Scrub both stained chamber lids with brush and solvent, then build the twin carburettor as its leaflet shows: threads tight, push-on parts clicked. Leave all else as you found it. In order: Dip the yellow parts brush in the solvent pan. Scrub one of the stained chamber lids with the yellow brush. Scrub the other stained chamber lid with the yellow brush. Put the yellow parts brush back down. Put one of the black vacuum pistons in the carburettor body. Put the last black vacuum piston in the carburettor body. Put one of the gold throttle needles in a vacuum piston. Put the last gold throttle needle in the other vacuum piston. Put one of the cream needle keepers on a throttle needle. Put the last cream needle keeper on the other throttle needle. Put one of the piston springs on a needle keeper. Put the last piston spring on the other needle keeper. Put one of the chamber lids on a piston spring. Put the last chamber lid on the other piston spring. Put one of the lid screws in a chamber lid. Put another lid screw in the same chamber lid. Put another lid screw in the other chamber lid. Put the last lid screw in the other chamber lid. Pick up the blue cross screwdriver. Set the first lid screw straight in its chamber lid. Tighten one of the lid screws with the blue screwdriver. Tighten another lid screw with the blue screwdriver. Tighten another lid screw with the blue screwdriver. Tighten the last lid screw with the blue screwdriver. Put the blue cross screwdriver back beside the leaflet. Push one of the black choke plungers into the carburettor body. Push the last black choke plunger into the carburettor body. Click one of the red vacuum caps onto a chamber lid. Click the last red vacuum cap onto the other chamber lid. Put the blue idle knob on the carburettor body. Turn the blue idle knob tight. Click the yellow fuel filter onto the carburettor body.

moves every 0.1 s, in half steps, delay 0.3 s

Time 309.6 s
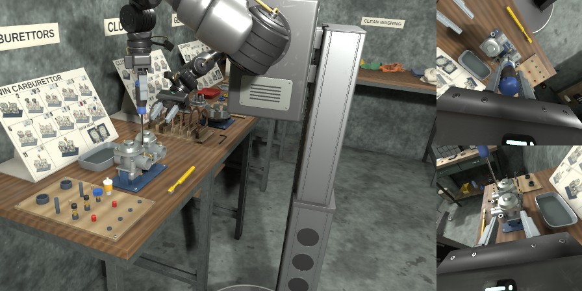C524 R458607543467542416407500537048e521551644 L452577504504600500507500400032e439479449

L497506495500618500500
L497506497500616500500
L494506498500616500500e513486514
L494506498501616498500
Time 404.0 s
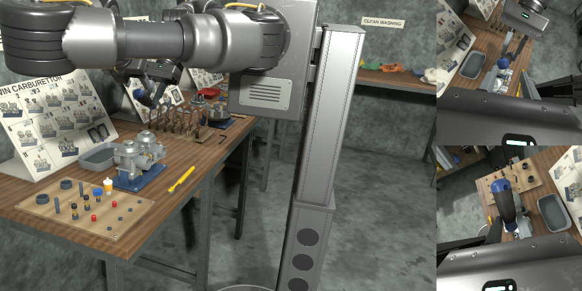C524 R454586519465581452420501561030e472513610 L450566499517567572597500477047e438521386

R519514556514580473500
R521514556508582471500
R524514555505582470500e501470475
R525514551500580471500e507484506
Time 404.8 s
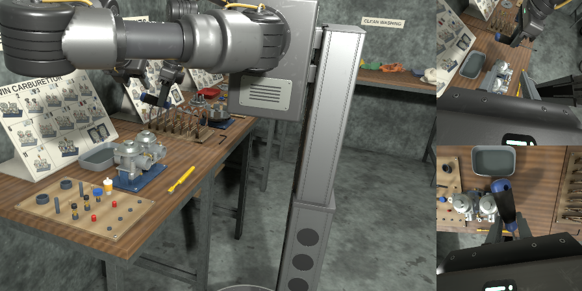C524 R462592540479598505525500597030e466493589 L450566498517567572597500477047e438521386

R524512538479578479500
R521510535478578483500
R519510535475580486500
R516510532474578490500e574538603
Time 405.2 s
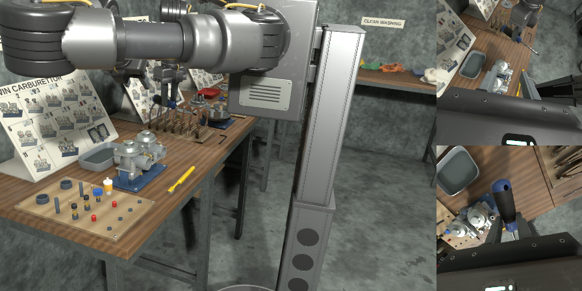C524 R466595549499600499574501567030e473498606 L450566498517567572597500477047e438521386

R514510531473576494500e583536595
R511508528473572498500e588538590
R509506526477564501500e584538575
R506502516485540502500e556524544
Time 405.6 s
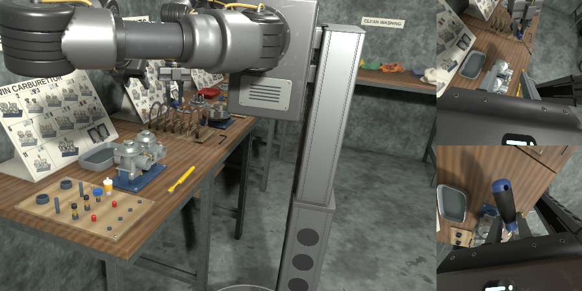C524 R470597556503598480599500515030e488506627 L450566498517567572597500477047e438521386

hold
hold
R497500497
hold
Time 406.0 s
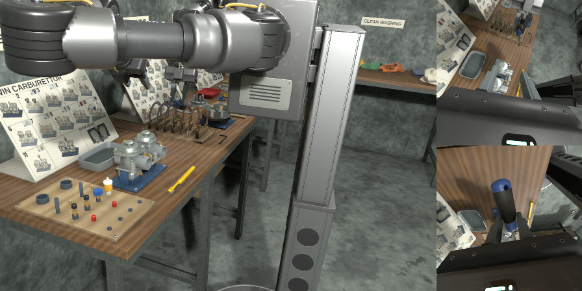C524 R472598561492594467597500477030e499512637 L450566499517567572597500477047e438521386

B501500505
B503500515
B505500526
R497500495 L497500495 B508500536
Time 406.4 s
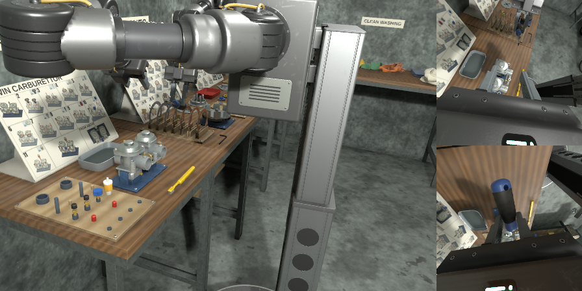C524 R471598561492594467598500478030e498512637 L450566498517567572597500477047e438521386

B510500546
B511501555
R498498499 L501500498500498500500 B513501564
R501498498 B515501569
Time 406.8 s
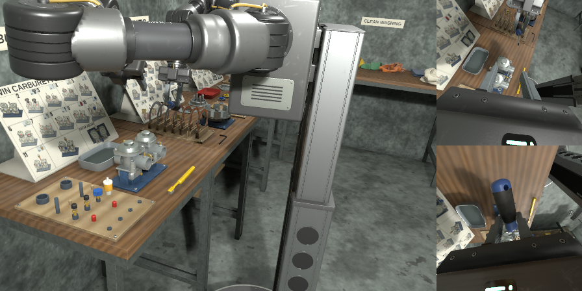C524 R463598554495594466599500486030e481512631 L447566490511567573599500486047e446521375

B516501573
L499500498 B516501577
B516501580
B517501580
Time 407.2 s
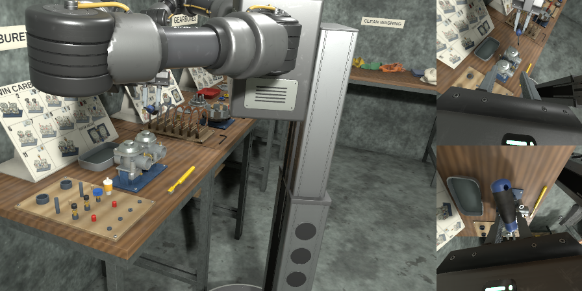C524 R447598536502594466600500506030e448512614 L444566470496567574600500506047e466521356

B517501580
B516501578
B516501575
B515501569
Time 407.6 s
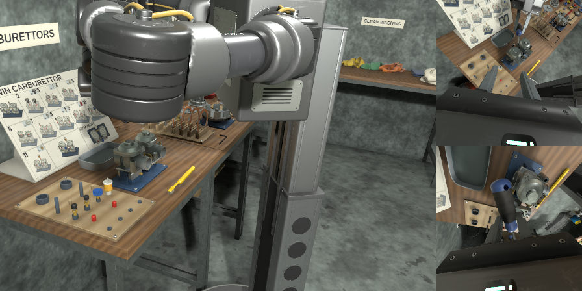C524 R432598510510594467596500529030e414512587 L444566445479567571596500529047e493521340

B513501562
B511501555
B510501546
B508501536
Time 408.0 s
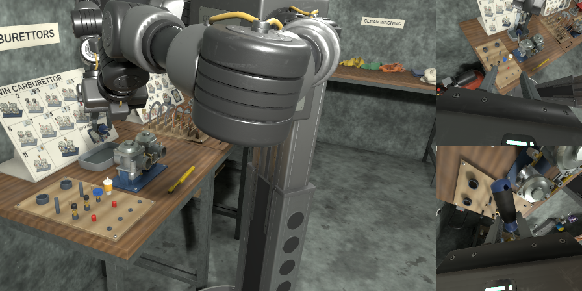C524 R424598484517594470587500549030e391512556 L450566424464567564587500549047e520521332

B506500525
R499500504 L499500504 B503500515
L498500506500502500500
hold
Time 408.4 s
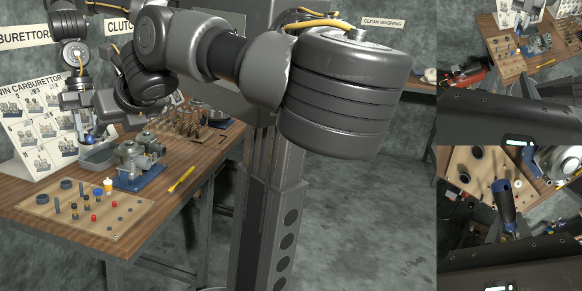C524 R422598468520594473580500560030e381512538 L456566411456567559580500560047e534521330

L499498502
hold
hold
hold
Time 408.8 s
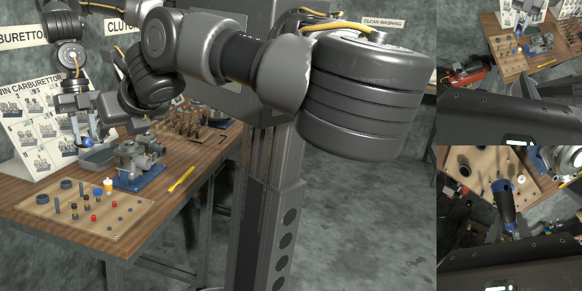C524 R422598467521594473579500561030e381512537 L456566411455567559579500561047e535521330

hold
hold
R473514507506492502500
R442530512513482504500
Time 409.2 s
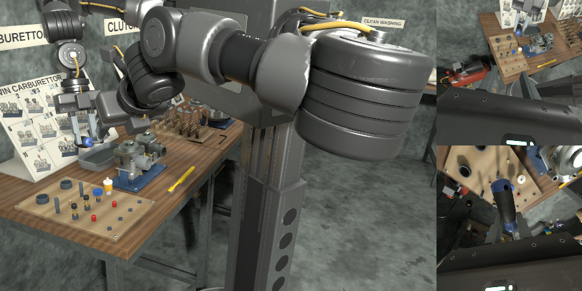C524 R422598467521594473579500561030e381512537 L456566410455567559579500561047e535521330

R412546516517476505500
R395552517519474506500
R386558521521474506500e495506459
R384556520518474509500
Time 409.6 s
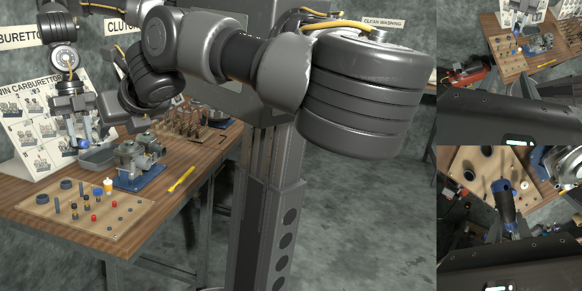C524 R414602468521596480574498568030e380513535 L456566411455567559579500561047e535521330

R384556518518476511500
R384556520518478511500
R384554520516478511500e500532444
R383554522516478511500e501544440
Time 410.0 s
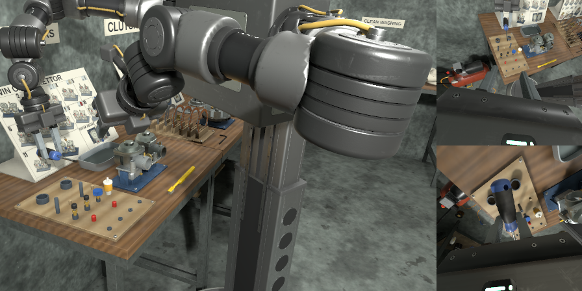C524 R390615472519598498560490580030e380516526 L456566410455567559579500561047e535521330

R381554521516478511500e508554431
R383552522515478513500e511560426
R391548522513482512500e519564428
R406540521509486511500e520564431
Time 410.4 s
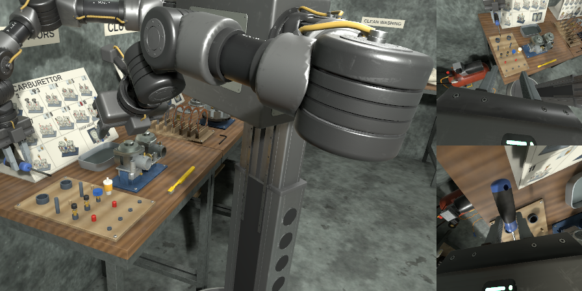C524 R366626477512599512547484587029e380524513 L456566410455567559579500561047e535521330

R437536515506490508500e522558448
R468530511e517546472
R488532511
R500532508
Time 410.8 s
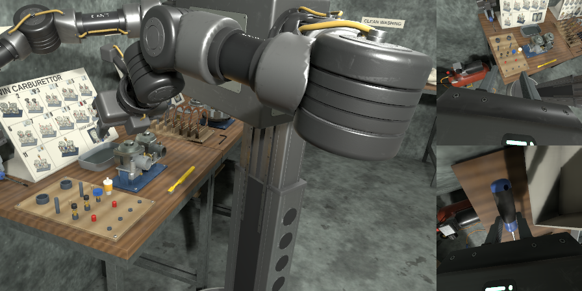C524 R344636481504598521538479590030e385538499 L456566410455567559579500561047e535521330

R501522504
R499508502
hold
hold
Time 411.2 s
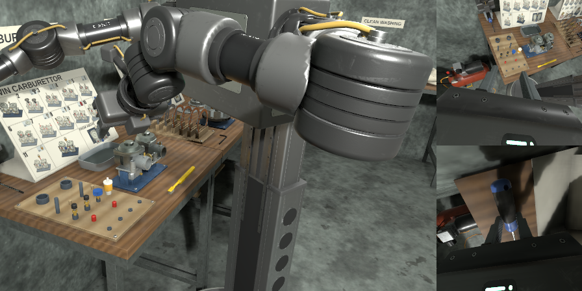C524 R342642483503598521537479591030e387544497 L456566411455567559579500561047e535521330

R499508502500500500519 L507526490485504487500
R500504500 L516546480471506477500
R499486496 L511536484476504483500
R496460491 L505520491486502490500
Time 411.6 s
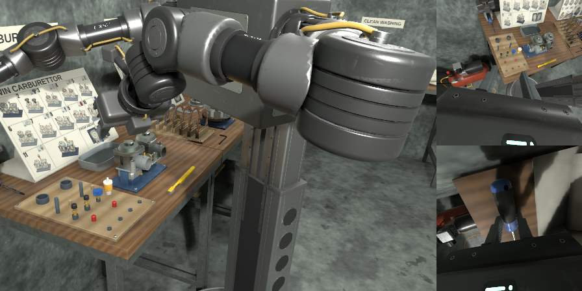C524 R342642483503598521537479591030e387544497 L457566410456568558580500561047e534520330

R499446489 L521546479474504482500
R507448490500502500500 L537580461453508469500
R528460489497508497500 L541598452442510462500
R551472490492512491500 L535594452442512462500e391462553
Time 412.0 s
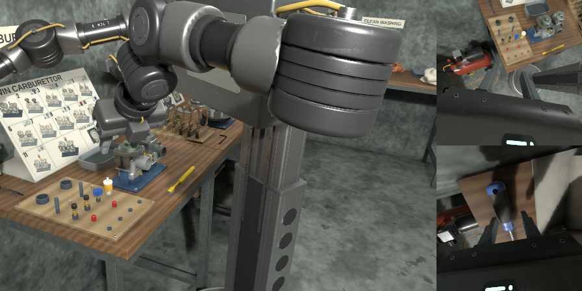C524 R341637482502598521537479591049e385539498 L459574407467581548581499558047e526516332

R576470489488516490500 L528576460451510469500e398454562
R598458485484520489500 L524552467461506478500e418450559
R614450481484522489500e486460590 L518528480476504489500e448470541
R616450482484522489500e490466576
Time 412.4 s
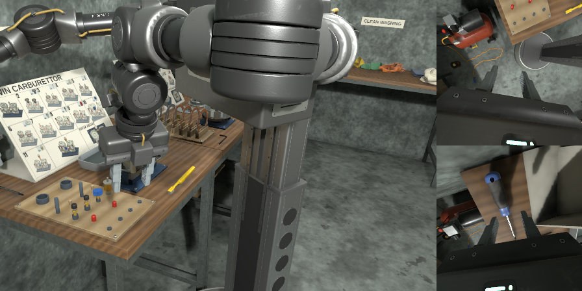C524 R349629480507598517542481589049e381530509 L467593397492599514586499552047e506508342

R616452480486522490500e498478570 L503502497498500499500
R614456479484520489500e497488566
R610458480484520489500
R609454482484522491500
